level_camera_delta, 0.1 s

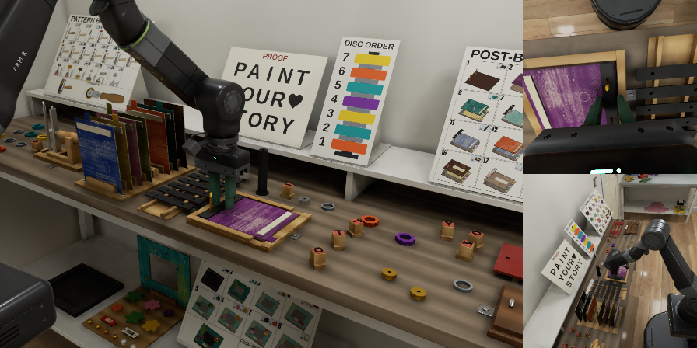R -74 433 926, 0 100 0, -83 0 55, 27. Base. Camera 462, 1 37 93, 100 -2 0

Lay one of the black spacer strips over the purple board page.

R500483500500500500501 B500500500
